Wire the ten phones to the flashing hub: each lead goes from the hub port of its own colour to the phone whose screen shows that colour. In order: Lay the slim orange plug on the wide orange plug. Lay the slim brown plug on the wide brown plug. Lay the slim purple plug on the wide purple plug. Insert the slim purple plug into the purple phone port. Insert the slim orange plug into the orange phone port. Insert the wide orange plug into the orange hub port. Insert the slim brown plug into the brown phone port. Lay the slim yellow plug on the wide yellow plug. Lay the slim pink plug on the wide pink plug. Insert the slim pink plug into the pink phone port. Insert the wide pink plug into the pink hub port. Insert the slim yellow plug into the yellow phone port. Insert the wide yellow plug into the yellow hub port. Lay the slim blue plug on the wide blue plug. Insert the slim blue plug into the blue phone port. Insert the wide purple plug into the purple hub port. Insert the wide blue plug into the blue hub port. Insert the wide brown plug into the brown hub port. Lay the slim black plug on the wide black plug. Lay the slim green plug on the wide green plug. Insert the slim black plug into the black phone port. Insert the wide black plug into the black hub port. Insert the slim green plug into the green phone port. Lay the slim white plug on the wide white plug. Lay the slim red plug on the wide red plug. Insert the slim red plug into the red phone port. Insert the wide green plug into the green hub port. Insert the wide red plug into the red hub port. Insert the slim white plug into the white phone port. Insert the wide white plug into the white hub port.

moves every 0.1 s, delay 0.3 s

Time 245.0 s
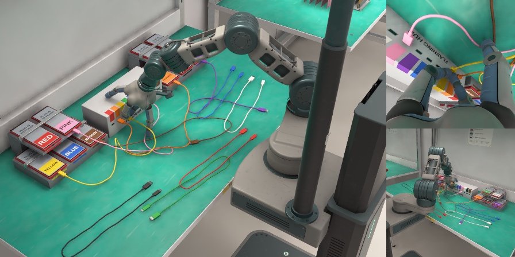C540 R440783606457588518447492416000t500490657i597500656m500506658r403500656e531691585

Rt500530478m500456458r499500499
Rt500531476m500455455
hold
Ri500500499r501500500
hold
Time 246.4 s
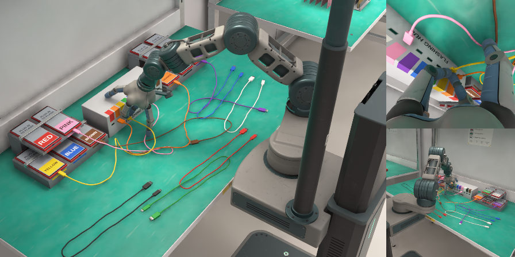C540 R439783607457589519447492416000t500491657i598500655m500506658r403500656e530691585

hold
R494500504
R493500505
R492500505
R492500505
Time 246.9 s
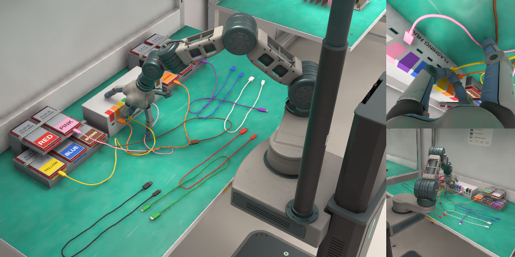C540 R439783607458589519446493416000t500491657i598500655m500506658r403500656e529691585

R493500505
hold
hold
R494500504t500528479i502500500m500458460r497500499
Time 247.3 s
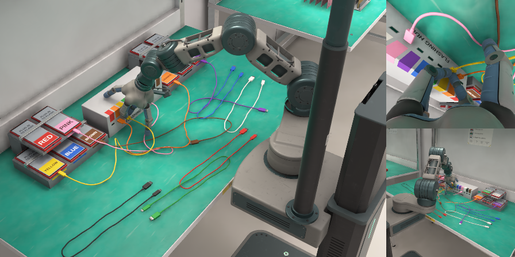C540 R438783607459589519446493416000t500491657i598500655m500506658r403500656e528692585

R495499503t500515490i510500495m500475480r488500494
R497499502t500500498i519500489m500500495r480500488
R498498502t500494501i519500487m500510499r484500490
R501498500t500493502i514500490m500511500r486500490
R504498498i509500493m500508502r489500491
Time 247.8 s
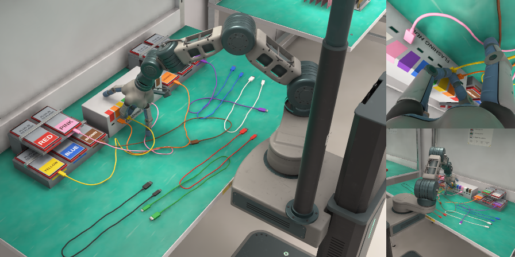C540 R438783607459589519447493416000t500490656i604500653m500506658r396500653e528692585

R503494498t500498500i506500495
R502488499t500494500m500507501
R503484499t500494500m500507500
R504481497499500498500
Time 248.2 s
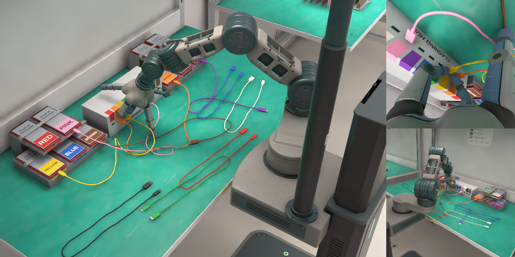C540 R438782607457588520447493416012t500484658i621500641m500515657r380500642e529691585

R509482493496501488500t500498500e497497500
R513484490492501480500
R512490490492501480500
R509495493494501484500
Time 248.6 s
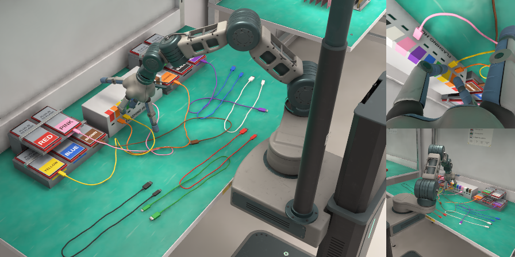C540 R440775606460590519446493416025t500478658i624500638m500522657r376500638e532688584

R505498496497501491500
hold
hold
hold
